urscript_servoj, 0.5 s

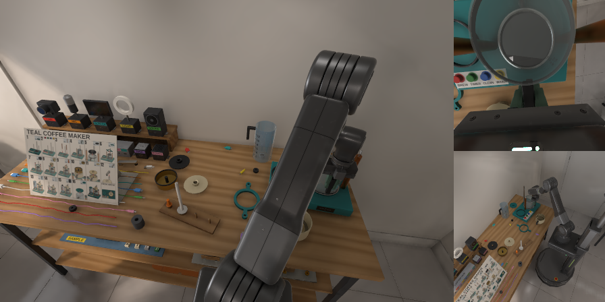R joints 26 51 77 0 52 -20, 534 -303 132, 0 0 -100, -10 -100 0, 16. Torso joints 529. Base. Camera -83 11 780, 76 12 -64, 15 -99 0
servoj([0.4516, 0.8909, 1.3445, -0.0007, 0.9025, -0.3555])
rq_move(218)
set_torso([0.529])
set_base([0.000, 0.000, 0.0000])

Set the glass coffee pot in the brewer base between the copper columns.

servoj([0.4519, 0.8936, 1.3426, -0.0001, 0.9046, -0.3559])
rq_move(195)
